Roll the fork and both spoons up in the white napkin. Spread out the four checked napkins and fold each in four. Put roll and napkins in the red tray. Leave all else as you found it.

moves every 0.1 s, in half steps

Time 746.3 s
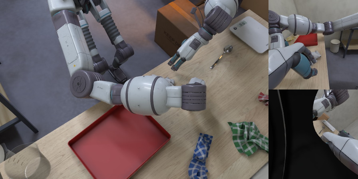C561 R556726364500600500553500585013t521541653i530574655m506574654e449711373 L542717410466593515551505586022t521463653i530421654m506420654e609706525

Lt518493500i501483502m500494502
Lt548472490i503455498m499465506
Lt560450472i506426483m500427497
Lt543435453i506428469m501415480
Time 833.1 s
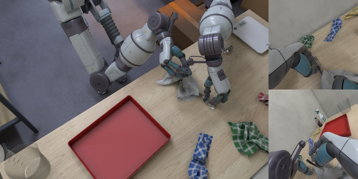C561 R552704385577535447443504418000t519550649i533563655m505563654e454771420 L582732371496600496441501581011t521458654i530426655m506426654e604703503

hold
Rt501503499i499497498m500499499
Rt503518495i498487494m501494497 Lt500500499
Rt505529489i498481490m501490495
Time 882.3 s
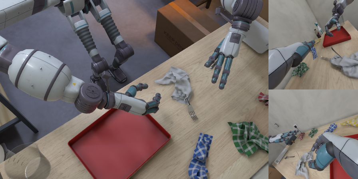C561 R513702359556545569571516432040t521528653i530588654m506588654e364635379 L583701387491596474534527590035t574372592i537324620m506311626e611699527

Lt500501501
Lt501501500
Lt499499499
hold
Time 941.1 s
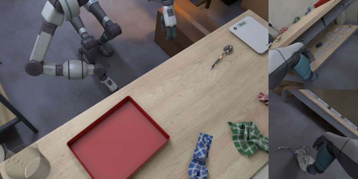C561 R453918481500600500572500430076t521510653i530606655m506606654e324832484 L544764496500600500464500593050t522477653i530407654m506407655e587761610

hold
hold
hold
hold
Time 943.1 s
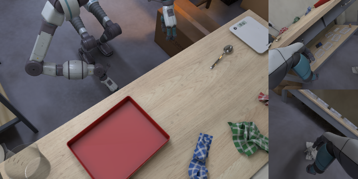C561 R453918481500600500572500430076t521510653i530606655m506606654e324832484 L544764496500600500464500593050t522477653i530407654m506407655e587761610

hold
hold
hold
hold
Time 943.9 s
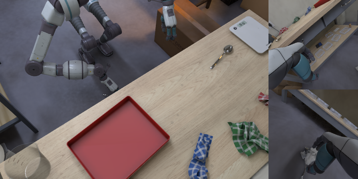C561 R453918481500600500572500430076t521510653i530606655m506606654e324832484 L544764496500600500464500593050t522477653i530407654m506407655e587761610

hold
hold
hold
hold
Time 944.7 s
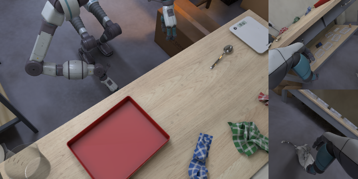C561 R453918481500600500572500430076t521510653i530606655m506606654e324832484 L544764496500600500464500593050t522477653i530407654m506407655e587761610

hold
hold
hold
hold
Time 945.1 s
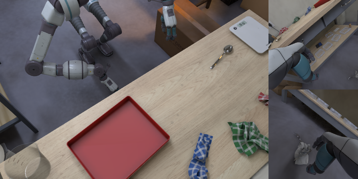C561 R453918481500600500572500430076t521510653i530606655m506606654e324832484 L544764496500600500464500593050t522477653i530407654m506407655e587761610

hold
hold
hold
hold
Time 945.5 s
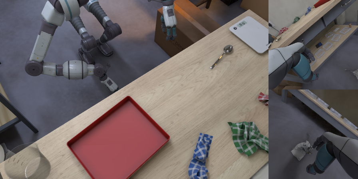C561 R453918481500600500572500430076t521510653i530606655m506606654e324832484 L544764496500600500464500593050t522477653i530407654m506407655e587761610

hold
hold
hold
hold
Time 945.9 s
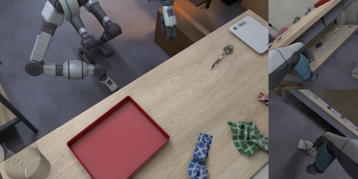C561 R453918481500600500572500430076t521510653i530606655m506606654e324832484 L544764496500600500464500593050t522477653i530407654m506407655e587761610

hold
hold
hold
hold
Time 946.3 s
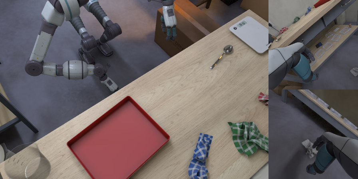C561 R453918481500600500572500430076t521510653i530606655m506606654e324832484 L544764496500600500464500593050t522477653i530407654m506407655e587761610

hold
hold
hold
hold
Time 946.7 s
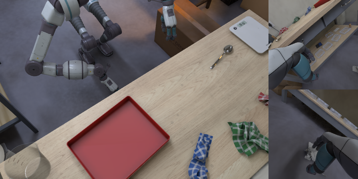C561 R453918481500600500572500430076t521510653i530606655m506606654e324832484 L544764496500600500464500593050t522477653i530407654m506407655e587761610

hold
hold
hold
hold
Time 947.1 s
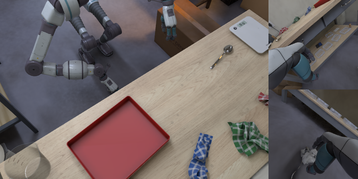C561 R453918481500600500572500430076t521510653i530606655m506606654e324832484 L544764496500600500464500593050t522477653i530407654m506407655e587761610

hold
hold
hold
hold
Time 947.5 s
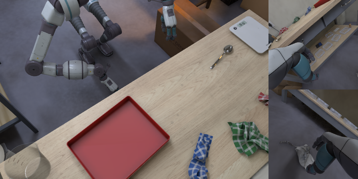C561 R453918481500600500572500430076t521510653i530606655m506606654e324832484 L544764496500600500464500593050t522477653i530407654m506407655e587761610

hold
hold
hold
hold
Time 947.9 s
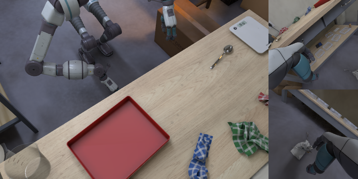C561 R453918481500600500572500430076t521510653i530606655m506606654e324832484 L544764496500600500464500593050t522477653i530407654m506407655e587761610

hold
hold
hold
hold
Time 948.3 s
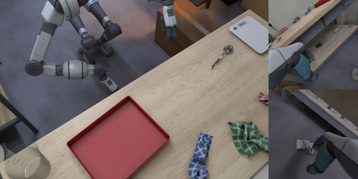C561 R453918481500600500572500430076t521510653i530606655m506606654e324832484 L544764496500600500464500593050t522477653i530407654m506407655e587761610

hold
hold
hold
hold
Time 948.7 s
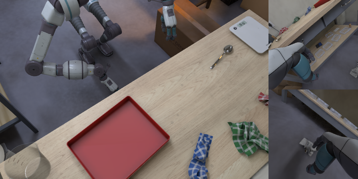C561 R453918481500600500572500430076t521510653i530606655m506606654e324832484 L544764496500600500464500593050t522477653i530407654m506407655e587761610

hold
hold
hold
hold
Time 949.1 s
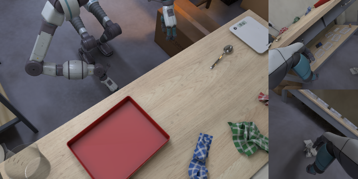C561 R453918481500600500572500430076t521510653i530606655m506606654e324832484 L544764496500600500464500593050t522477653i530407654m506407655e587761610

hold
hold
hold
hold
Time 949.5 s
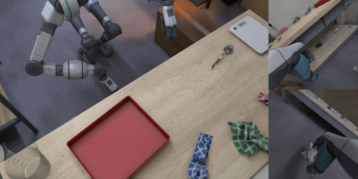C561 R453918481500600500572500430076t521510653i530606655m506606654e324832484 L544764496500600500464500593050t522477653i530407654m506407655e587761610

hold
hold
hold
hold
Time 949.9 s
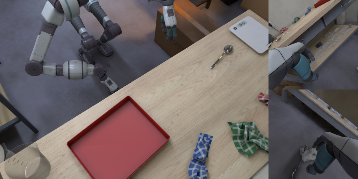C561 R453918481500600500572500430076t521510653i530606655m506606654e324832484 L544764496500600500464500593050t522477653i530407654m506407655e587761610

hold
hold
hold
hold
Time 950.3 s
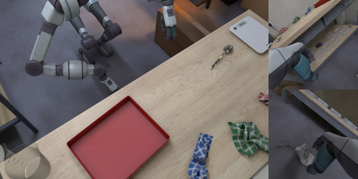C561 R453918481500600500572500430076t521510653i530606655m506606654e324832484 L544764496500600500464500593050t522477653i530407654m506407655e587761610

hold
hold
hold
hold
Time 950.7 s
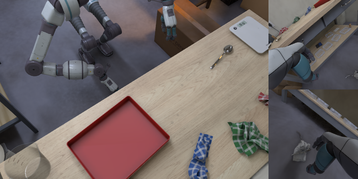C561 R453918481500600500572500430076t521510653i530606655m506606654e324832484 L544764496500600500464500593050t522477653i530407654m506407655e587761610

hold
hold
hold
hold
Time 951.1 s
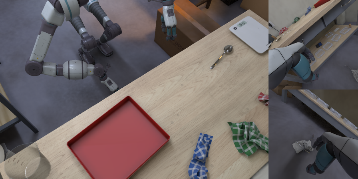C561 R453918481500600500572500430076t521510653i530606655m506606654e324832484 L544764496500600500464500593050t522477653i530407654m506407655e587761610

hold
hold
hold
hold
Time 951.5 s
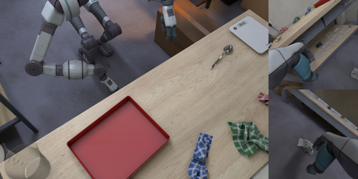C561 R453918481500600500572500430076t521510653i530606655m506606654e324832484 L544764496500600500464500593050t522477653i530407654m506407655e587761610

hold
hold
hold
hold
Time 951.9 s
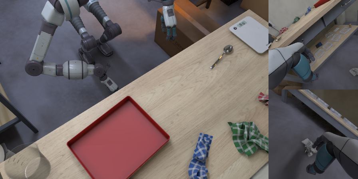C561 R453918481500600500572500430076t521510653i530606655m506606654e324832484 L544764496500600500464500593050t522477653i530407654m506407655e587761610

hold
hold
hold
hold
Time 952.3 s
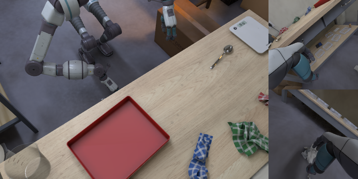C561 R453918481500600500572500430076t521510653i530606655m506606654e324832484 L544764496500600500464500593050t522477653i530407654m506407655e587761610

hold
hold
hold
hold
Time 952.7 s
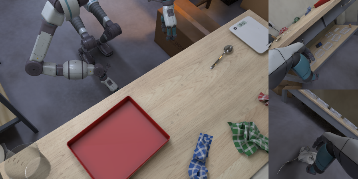C561 R453918481500600500572500430076t521510653i530606655m506606654e324832484 L544764496500600500464500593050t522477653i530407654m506407655e587761610

hold
hold
hold
hold
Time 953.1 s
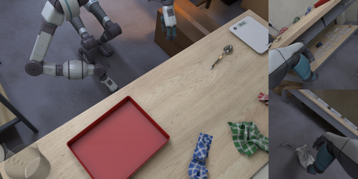C561 R453918481500600500572500430076t521510653i530606655m506606654e324832484 L544764496500600500464500593050t522477653i530407654m506407655e587761610

hold
hold
hold
hold
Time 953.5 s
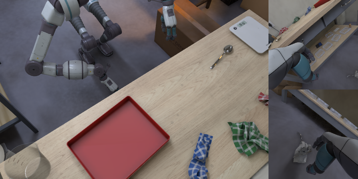C561 R453918481500600500572500430076t521510653i530606655m506606654e324832484 L544764496500600500464500593050t522477653i530407654m506407655e587761610

hold
hold
hold
hold
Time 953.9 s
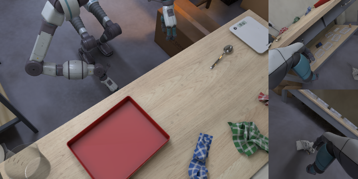C561 R453918481500600500572500430076t521510653i530606655m506606654e324832484 L544764496500600500464500593050t522477653i530407654m506407655e587761610

hold
hold
hold
hold
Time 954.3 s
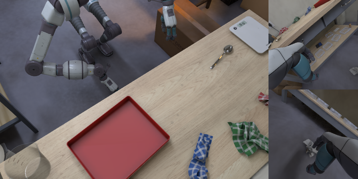C561 R453918481500600500572500430076t521510653i530606655m506606654e324832484 L544764496500600500464500593050t522477653i530407654m506407655e587761610

hold
hold
hold
hold
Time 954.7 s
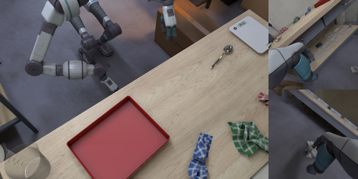C561 R453918481500600500572500430076t521510653i530606655m506606654e324832484 L544764496500600500464500593050t522477653i530407654m506407655e587761610

hold
hold
hold
hold
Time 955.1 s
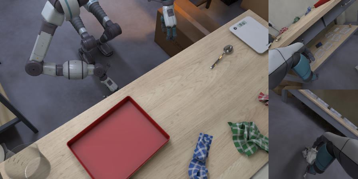C561 R453918481500600500572500430076t521510653i530606655m506606654e324832484 L544764496500600500464500593050t522477653i530407654m506407655e587761610

hold
hold
hold
hold
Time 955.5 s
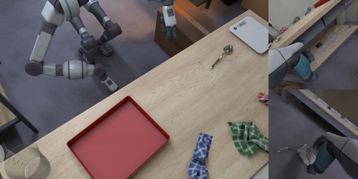C561 R453918481500600500572500430076t521510653i530606655m506606654e324832484 L544764496500600500464500593050t522477653i530407654m506407655e587761610

hold
hold
hold
hold
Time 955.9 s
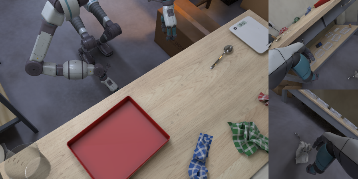C561 R453918481500600500572500430076t521510653i530606655m506606654e324832484 L544764496500600500464500593050t522477653i530407654m506407655e587761610

hold
hold
hold
hold
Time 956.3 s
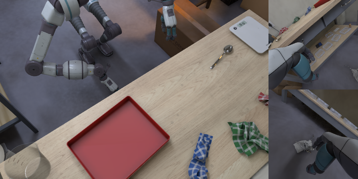C561 R453918481500600500572500430076t521510653i530606655m506606654e324832484 L544764496500600500464500593050t522477653i530407654m506407655e587761610

R511526467500506500500t500497500i500503500m500503500
R522554436500514500500t500495500i500505500m500505500e534522499
R527572424500516500500e544528500
R522578432500516500500e546530506
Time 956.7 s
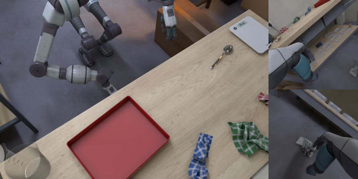C561 R457930469500600500565500424085t521506653i530611655m506611654e330836484 L544764496500600500464500593050t522477653i530407654m506407655e587761610

R517584447500512498500e543532514
R511584465500508498500e538532520
R505558484e523520514
R500522496498502500500
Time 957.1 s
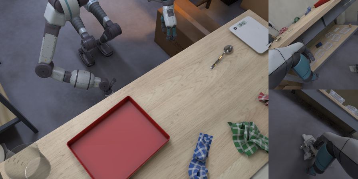C561 R460943462500600501562500421085t521505653i530611655m506611654e337841487 L544764496500600500464500593050t522477653i530407654m506407655e587761610

hold
hold
hold
hold
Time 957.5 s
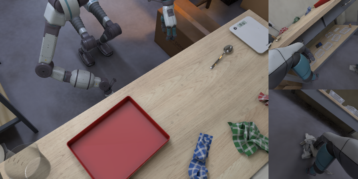C561 R459943462500600500561500421085t521505653i530611655m506611654e337842487 L544764496500600500464500593050t522477653i530407654m506407655e587761610

hold
R500502500
Ri500501500
hold
